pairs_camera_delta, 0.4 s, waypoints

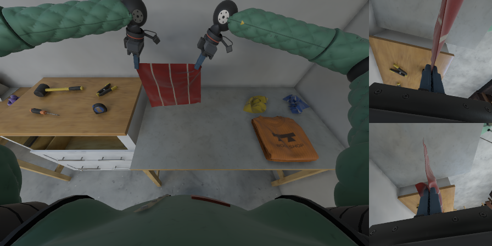R 62 -280 606, -42 54 73, 0 80 -60, 2. L -234 -282 606, -26 58 77, 0 80 -60, 2. Base. Head 0 53. Camera 1552, 0 -60 -80

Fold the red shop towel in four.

R: position x=+0 y=-12 z=+17 rotation rx=+0.0 ry=+1.2 rz=-0.9 grip=-2 | L: position x=+0 y=-12 z=+17 rotation rx=+0.0 ry=+0.4 rz=-0.3 grip=-2 | base forward=+0 left=+0 turn_left=+0.0 | head pan=-0.1 tilt=+0.0
